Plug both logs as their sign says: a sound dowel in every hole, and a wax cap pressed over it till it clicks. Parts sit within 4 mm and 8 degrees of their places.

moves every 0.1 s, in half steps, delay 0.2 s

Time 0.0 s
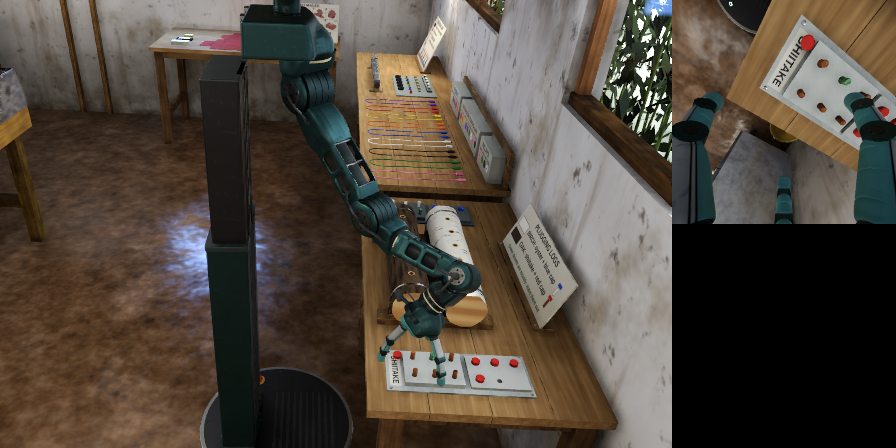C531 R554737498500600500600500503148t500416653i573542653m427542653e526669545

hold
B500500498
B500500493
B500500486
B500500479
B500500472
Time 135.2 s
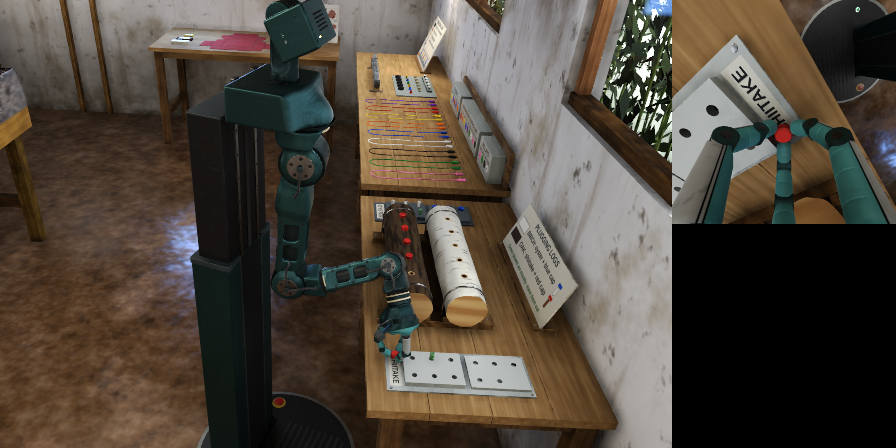C531 R546761526500600500462500592020t500482653i515509653m483510653e476722550

R500502500t500512493i485491490m515491490
Rt500513494i483490490m517490490
Ri484491490m516491491
hold
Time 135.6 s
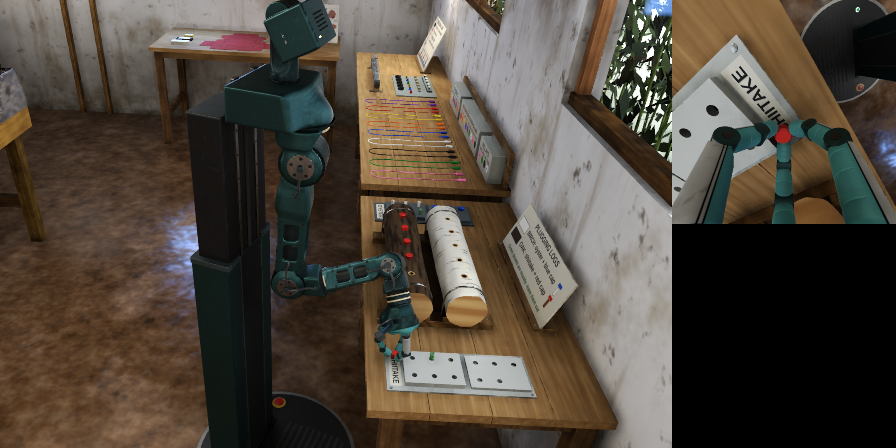C531 R546761526500600500462500592017t500483652i513508652m485509652e476722550

hold
Ri485491491
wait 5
R500490500
R500470500500498500500
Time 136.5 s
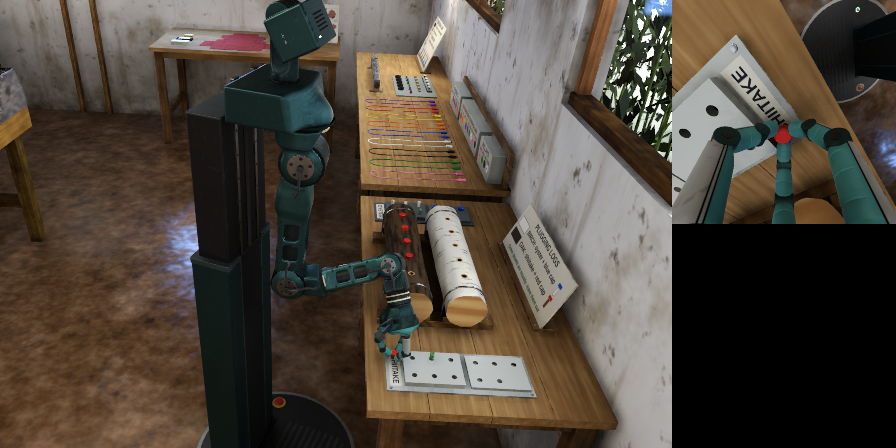C531 R546761526500600500462500592016t500483652i513508652m485509652e476722550

R502446500500492500500
R508426498500488500500
R520420497500486500500
R534426497500484502500
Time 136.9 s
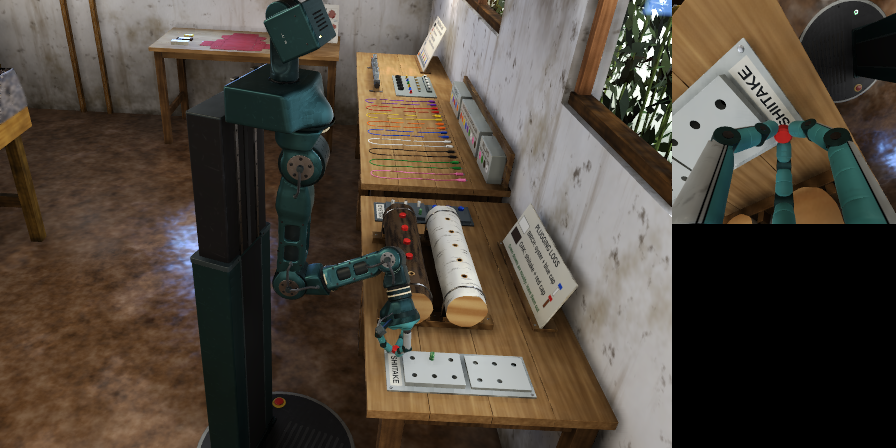C531 R546755526500600500460500591016t500483652i513508652m485509652e478722550

R548432499500480502500
R560428504500476500500
R566428516500472500500
R565436532500468500500
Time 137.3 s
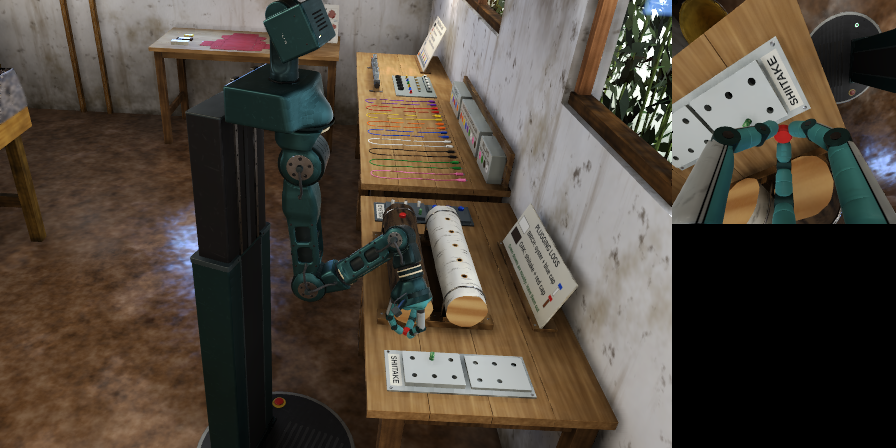C531 R553739526500600500449500586016t500483652i513508652m485509652e492721548

R557450547500464500500
R540466559500464500500
R528480569500464500500
R520490575502464500500
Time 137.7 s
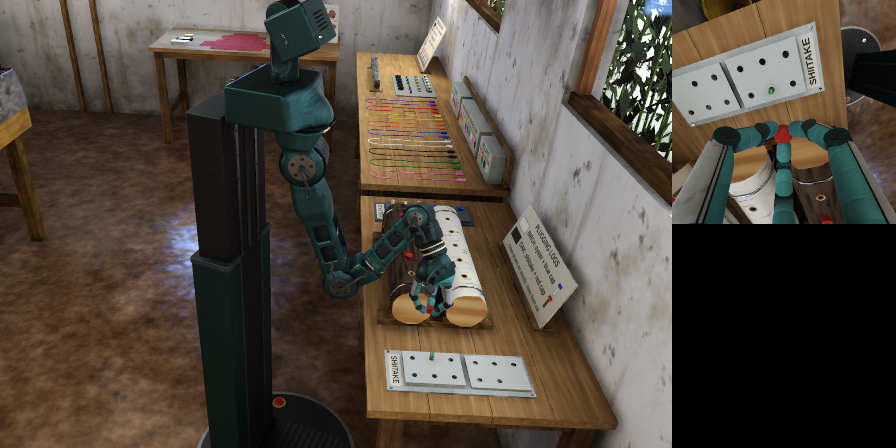C531 R566725532500600499430500571016t500483652i513508652m485509652e511718548

R516496576502464500500
R512500578502464500500
R508500584502464500500
R502500588500466500500
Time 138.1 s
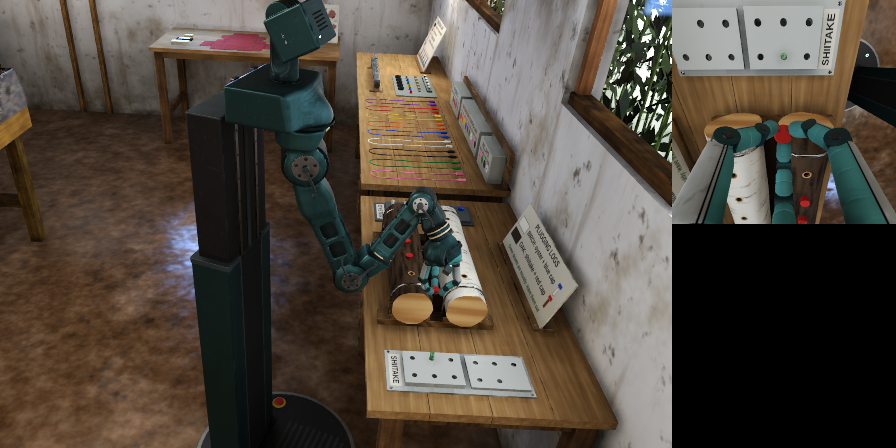C531 R571723548500600499413500550016t500483652i513508652m485509652e515716553

R494500580500468498500
R486500564502474498500
R473502551502480500500
R455504545502480500500
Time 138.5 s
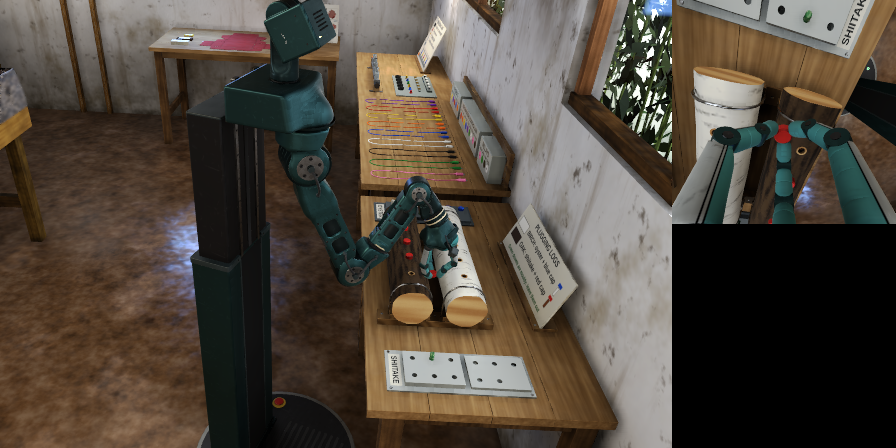C531 R572723566500600499403500526016t500483652i513508652m485509652e514716559

R449508537502482500500
R459516527500486500500
R478516515500492502500
R492508506
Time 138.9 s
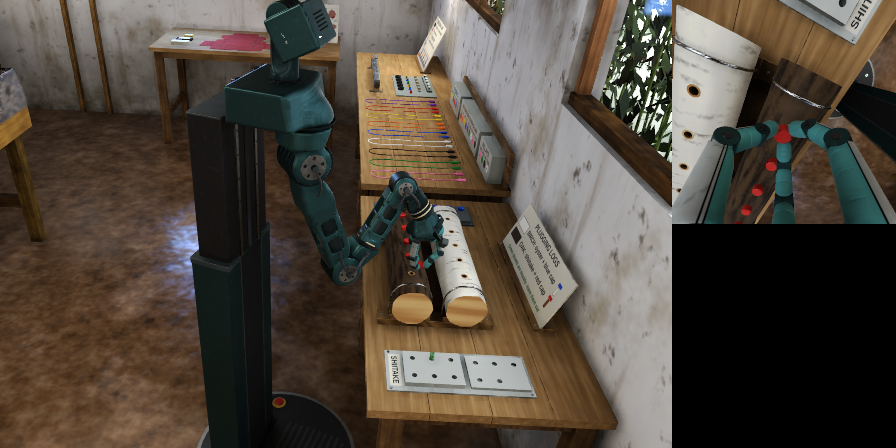C531 R563724576500600500401501511016t500483652i513508652m485509652e508718561

hold
R502500500
hold
hold
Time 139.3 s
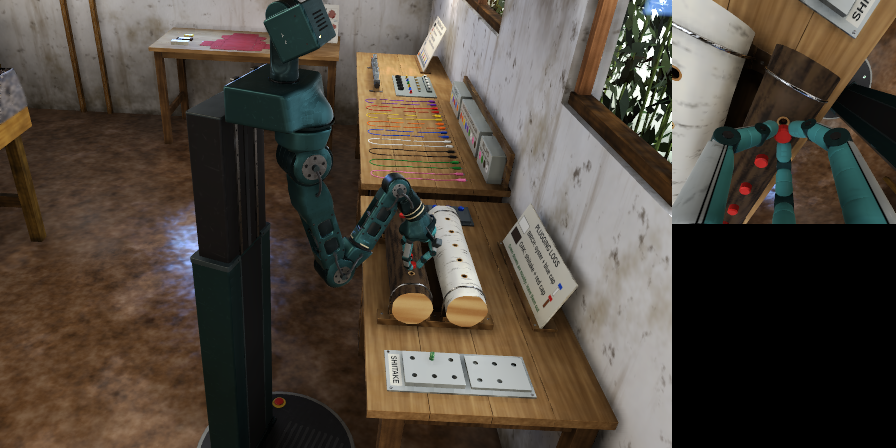C531 R560726578500600500400500508016t500483652i513508652m485509652e505719560

hold
Rt500513494m515490491
Rm515490491
Rm515490491
Rm515490491
R498502500m515490491
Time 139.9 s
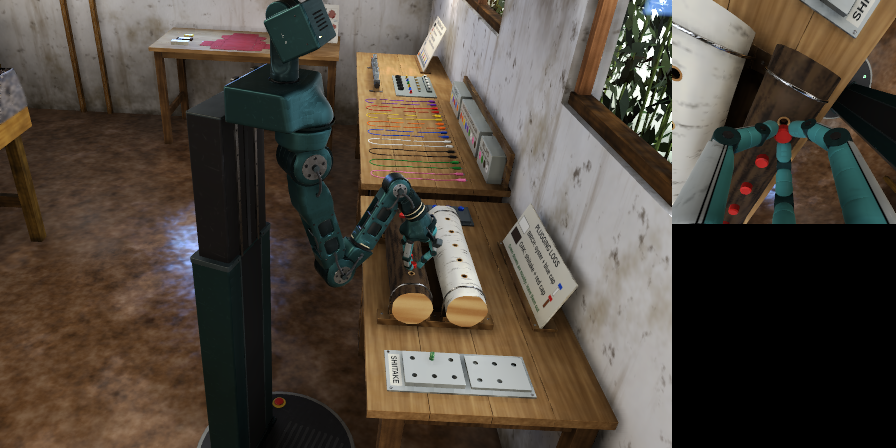C531 R560726578500600500400500508016t500483652i513508652m485509652e505718560

R498508500m515490491
R500514500m515490491
R500520500i486491492m515490491
R500520500i486491492m515490491
R500518500i486491492m515490491
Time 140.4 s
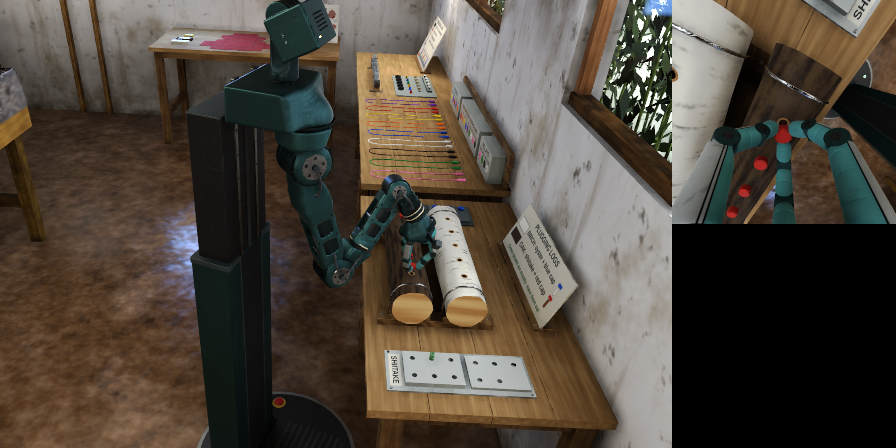C531 R560727578500600500400500508016t500483652i513508652m485509652e504719559

R500514500i485491492m515489491
R500510500m515489491
R500506500i485491491m515490491
Ri485491491m515489491
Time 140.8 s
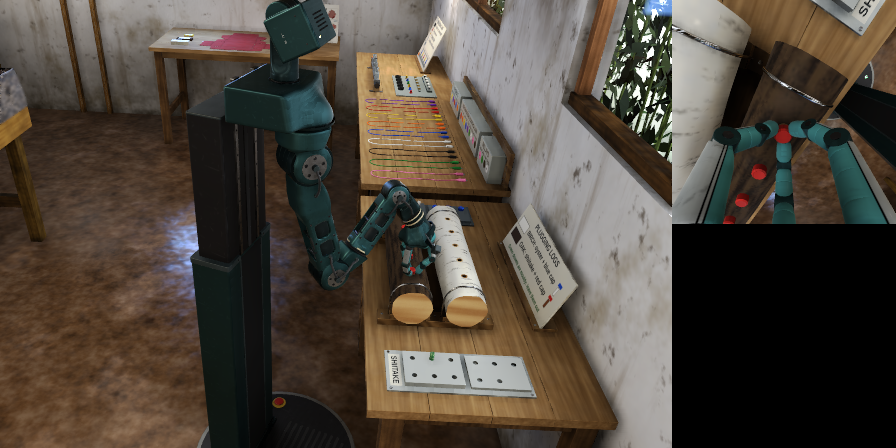C531 R560731578500600500400500508016t500483652i513508652m485509652e501720558

Ri485491491m515489491
Rm515489491
Rm515489491
R502500500m515489491
Rm515489491
Rm515489491
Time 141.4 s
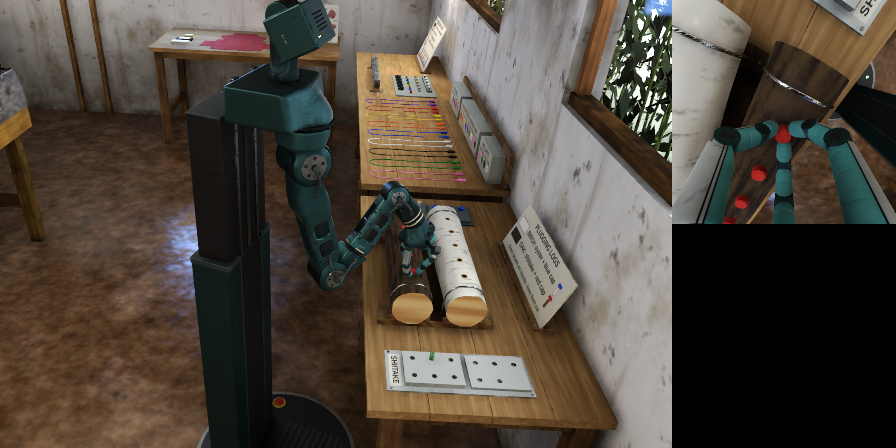C531 R560731578500600500400500508016t500484652i513508652m485509652e501720558

Rm515489491
Rt500511494i487492492m514490492
Rt500505498i494496497m506496497
Rt500499500i500500501m499500500
Ri501500500
Rt500499500i501501500m499501500
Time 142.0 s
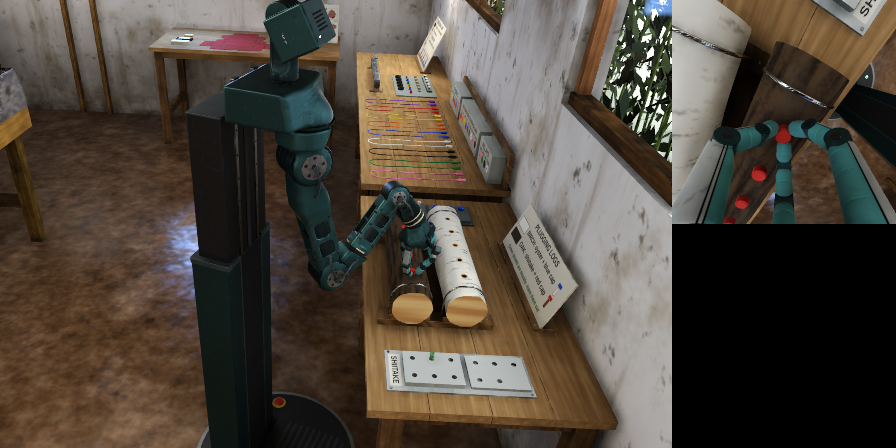C531 R560731578500600500400500508017t500483652i513508652m485509652e501720558

Rt500498500i502501500m499501500
Rt500496500i503502500m497502500
Ri503502500
Rt500499500i503502500m497502500
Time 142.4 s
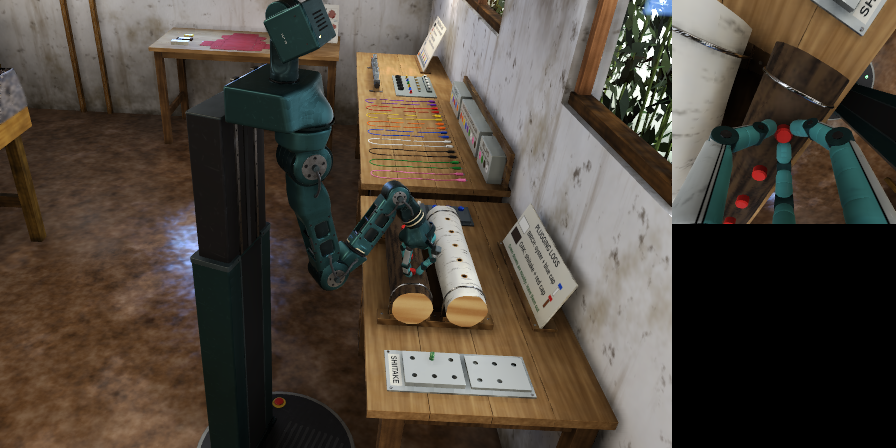C531 R560731578500600500400500508021t500481652i515509652m483510652e501720558

Ri503502500
Rm498501500
R498494500i501500500m498501500
R498482500i499500500
R502476496t500499500i501500500m501500500
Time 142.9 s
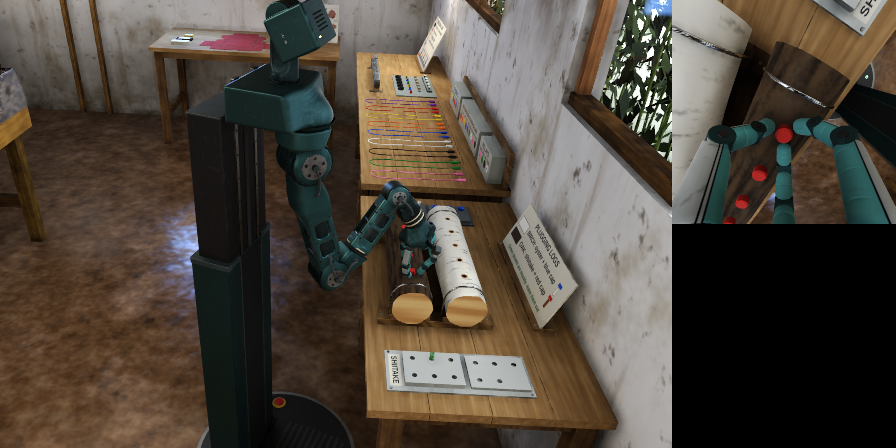C531 R560731578500600500400500508028t500479652i519511652m480512652e501720558

R504478488
R509486480
R511494476
R508506482
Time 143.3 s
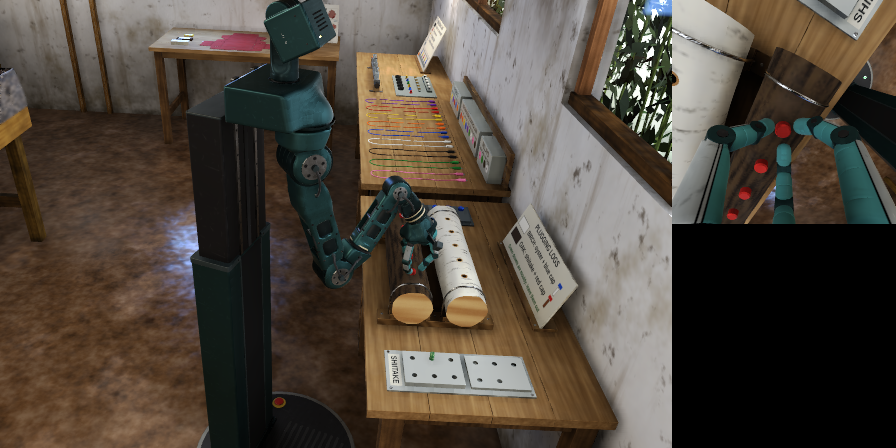C531 R561727576500600500400500508029t500478652i519511652m480512652e504719559

R504518492
R502530498
R500538500
R500538498m498501503
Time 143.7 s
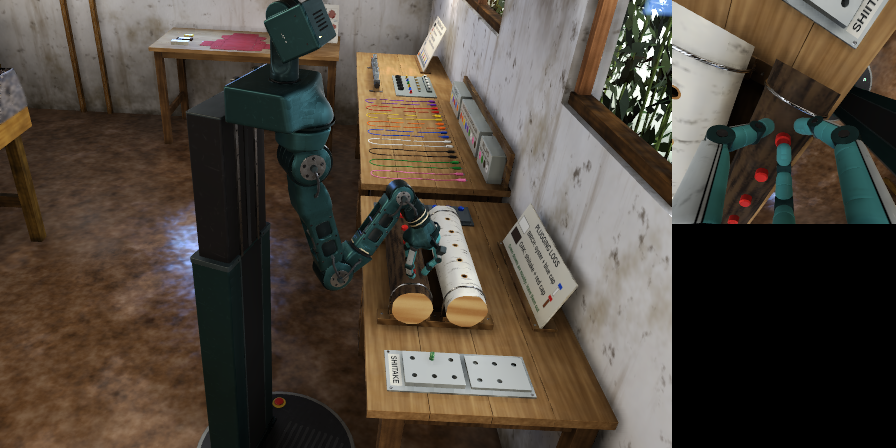C531 R562729573500600500400500508028t500478652i520511652m481511651e504719558

R504532494
R504530490496500502500m494503508
Rm493504509
R504528490m492505510
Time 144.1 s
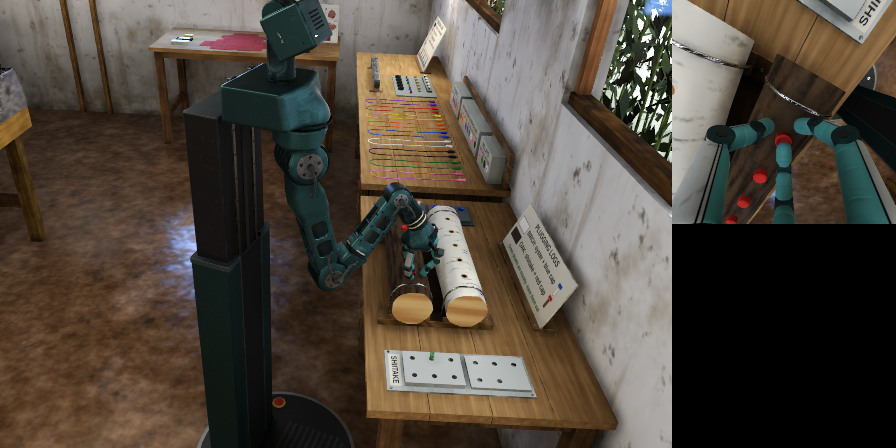C531 R562730574501600502400500507025t500478652i520511652m485509646e502719557

R504514492m491505510
R504496492m490506510
R504482494m489506509
R502472498m490506506
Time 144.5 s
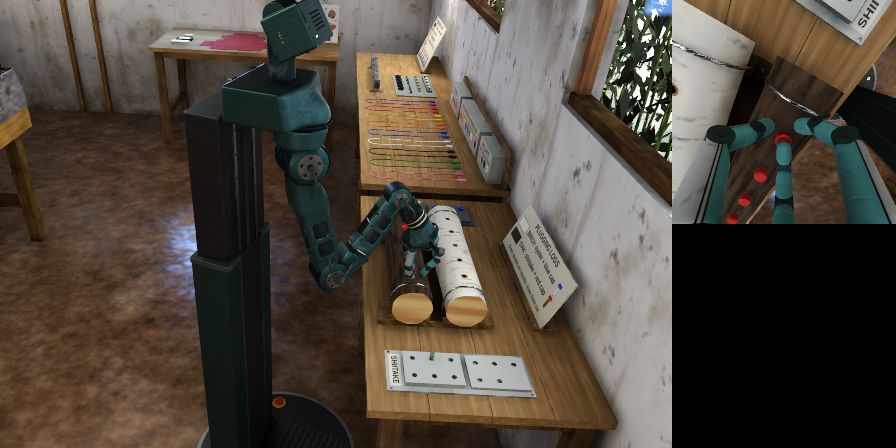C531 R562729574501600502400501507026t500478652i520511652m483510651e502720557

R498472502m496502501
Rm504497496
Rm506496495
Rm505497496
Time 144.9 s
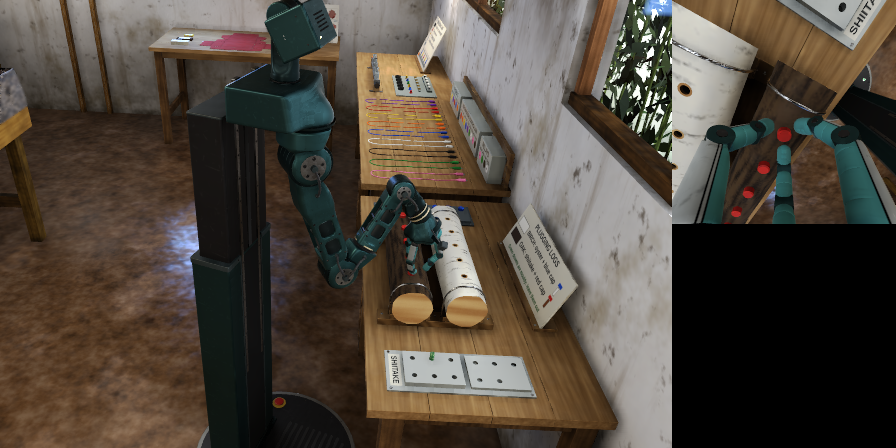C531 R563724573500600500400500508033t500478652i520511652m474515657e507718559

Rt500499500
hold
Rt500498501i501501501m499500500
Rt500488504i510506504m490506503
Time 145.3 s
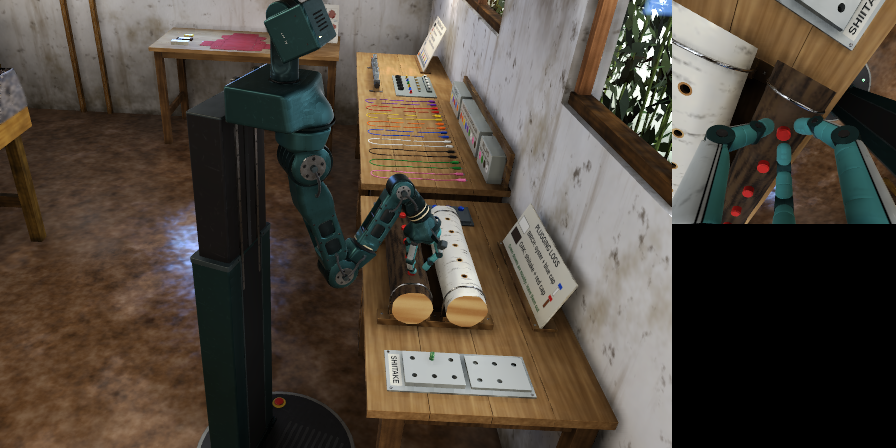C531 R563724573500600500400500508029t500477652i520511652m480511653e507718559

Rt500467505i529517505m471517505
Rt500451502i544525502m456525502
Rt500453496i542525496m457525496
Rt500470494i528516494
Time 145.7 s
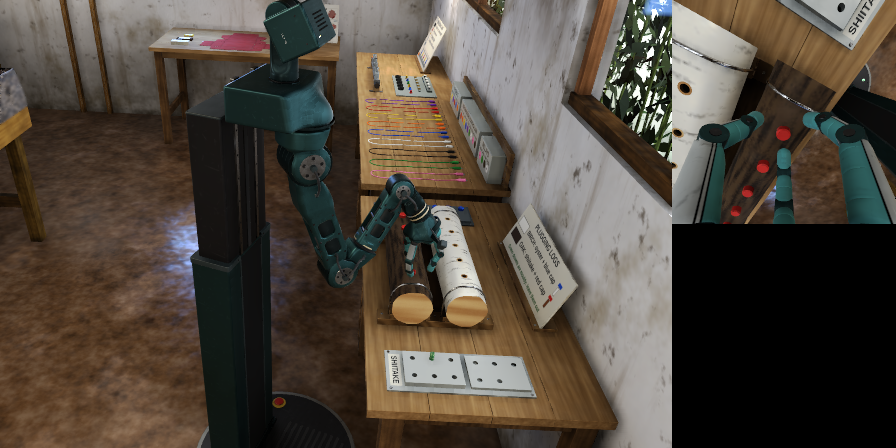C531 R562724573500600500400500508071t500455658i537522658m463522658e507718559

Rt500486496
hold
hold
Rt500501500
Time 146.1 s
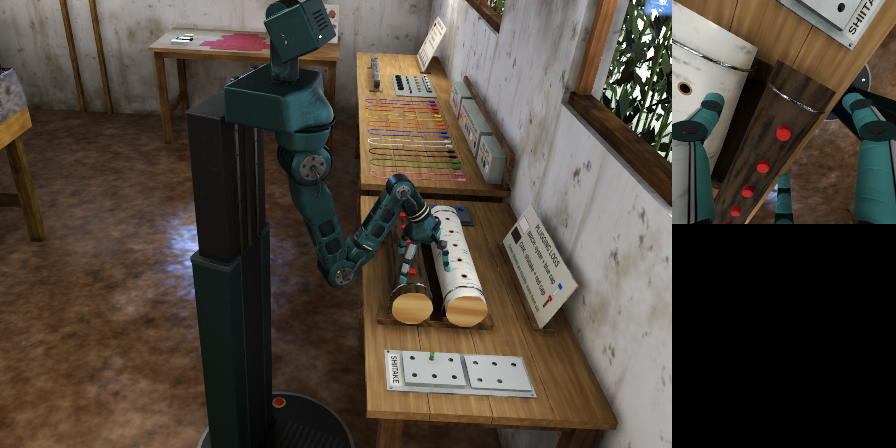C531 R562724573500600500400500508148t500416653i572542653m428542653e507718559

R502498500t500510500i497498500m504498500
R510494502500504500500t500513500i492495500m509495500
R518494504500508500500t500511500i490494500m511494500
R524496507500508500500t500508500i490494500m510494500
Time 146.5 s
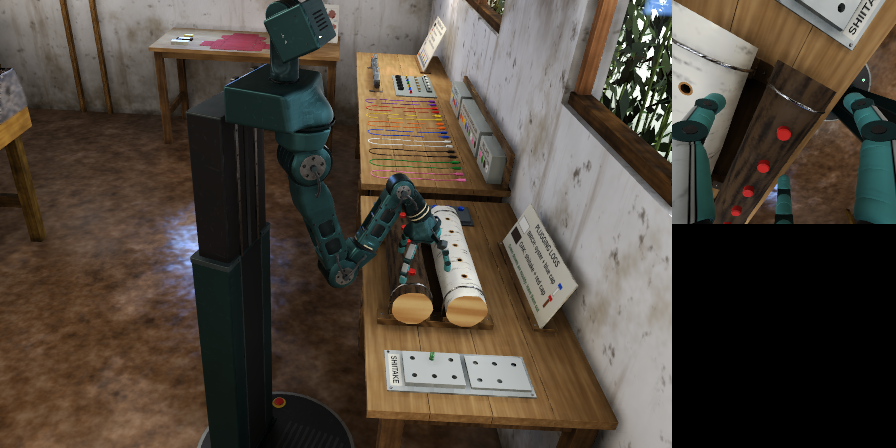C531 R563724573500600500400500508145t500421653i571541653m430541653e507718559

R524498507500508500500t500505500i490494500m510494500
Rt500504500i490494500m510494500
Rt500504500i490494500m510494500
Rt500506500i490494500m510494500
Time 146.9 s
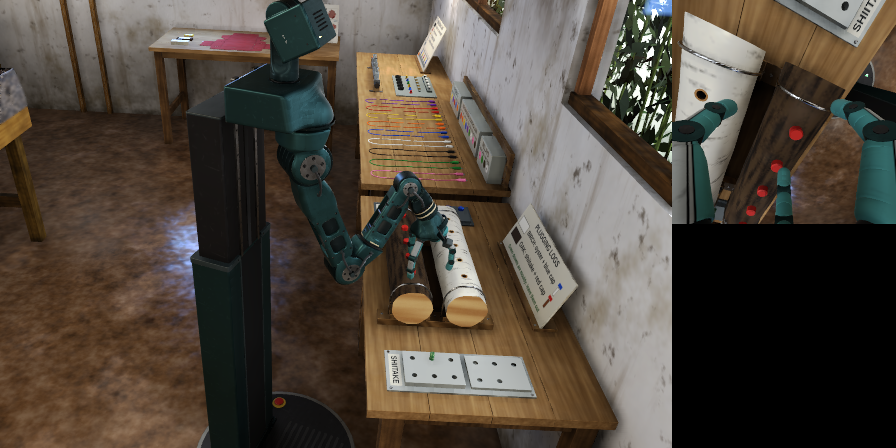C531 R567723575500600500401500514117t500432653i558533653m443533653e511717561

R500500500t500508500i490494500m510494500
Rt500508500i490494500m510494500
Rt500509500i490494498m510494497 B500500499
Rt500509500i490494493m510494492 B500500495
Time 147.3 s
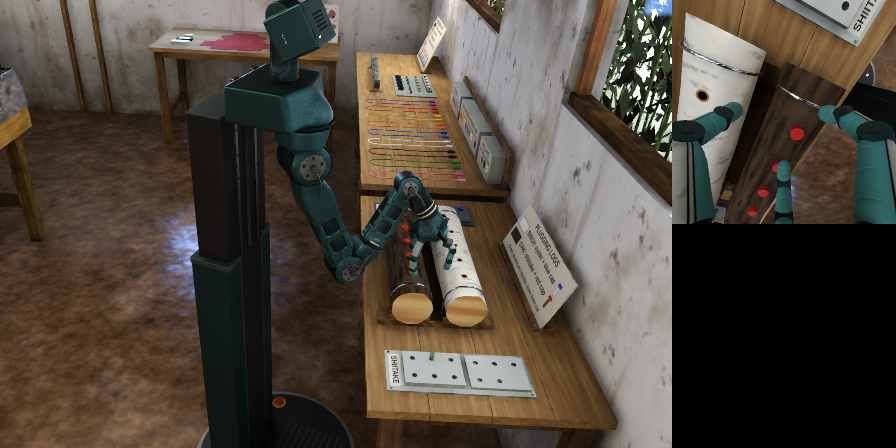C531 R567723575500600500401500514093t500440653i546526653m455526653e512716561

Rt500509499i490494488m510494488 B500500487
Rt500509499i489494486m511494487 B500500478
R500500498t500512493i490494491m510494492 B500500469
Rt500512489i491495495m509495495 B500500462
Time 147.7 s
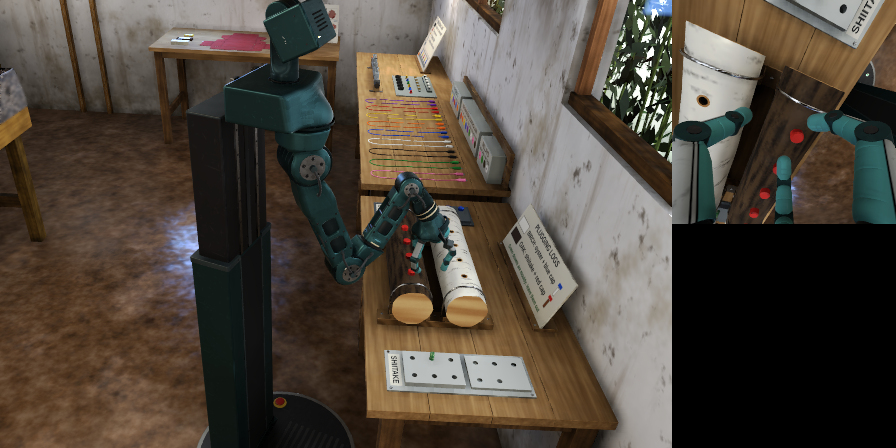C531 R568723572500600500401500516065t500451652i532518643m469518643e512716560

R500500498t500511487i492495499m506497499 B500500455
Rt500511490i495497499m505497499 B500500448
Rt500509495i496498500m504498500 B500500442
Rt500508498 B500500436
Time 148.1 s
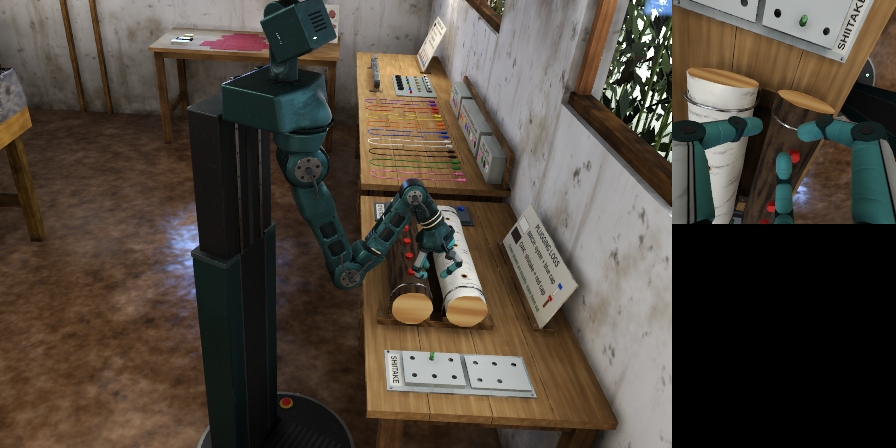C531 R569723560500600500404500528039t500466640i521512637m478512637e512716555

Rt500506499 B500500431
R500500498t500505500 B500500427
Rt500503499i498499499m502499499 B500500423
Rt500500501i500500499m499500500 B500500420
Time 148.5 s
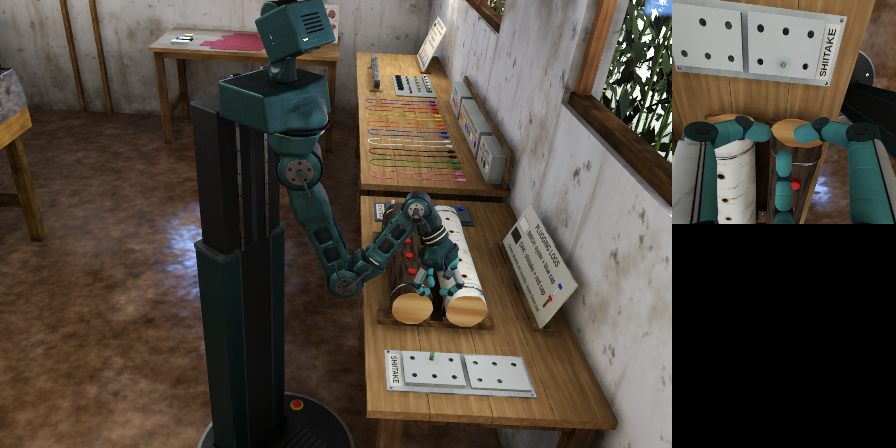C531 R568723539500600500411500546028t500476636i519511637m482511636e511716546

Rt500501500i501500500 B500500418
Rm499500500 B500500417
B500500416
B500500416
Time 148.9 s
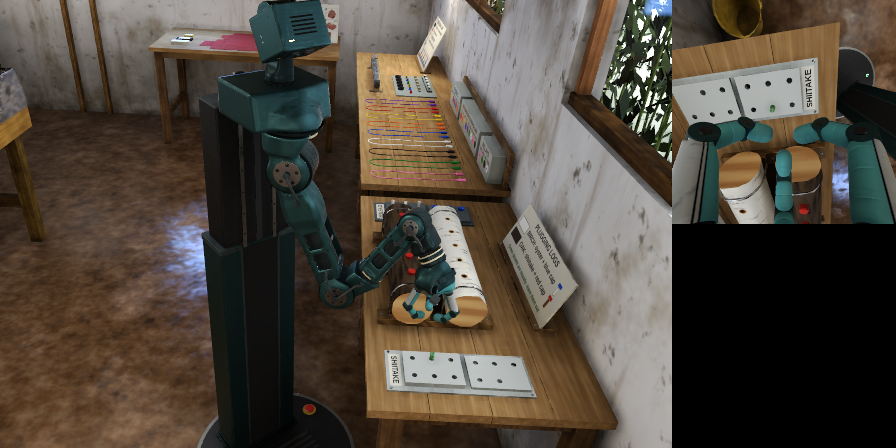C531 R561723515500600500425500566027t500478637i518511636m481511636e507716536

B500500417
B500500419
B500500422
B500500427
